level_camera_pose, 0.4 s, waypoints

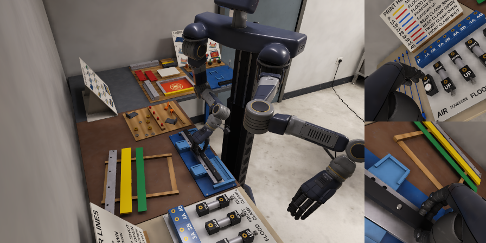R 87 960 1019, -1 100 0, -90 -1 -43, 17, tips 16 31 124, 23 64 125, 6 63 125, -10 43 56, -22 42 51. L 395 740 535, 0 100 0, 91 0 41, 96, tips 15 12 123, 21 -106 124, 4 -106 125, -13 -107 122, -28 -104 102. Base. Camera 1014, -1 60 80, 100 1 0
R522740505499600500410499457017t500500500i500500500m500500500r500500500l500500500 L599685384500600500591500541096t500500500i500500500m500500500r500500500l500500500 B500500500

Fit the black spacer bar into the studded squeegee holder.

R522740505499600500410499457021t500497500i500502500m500502500
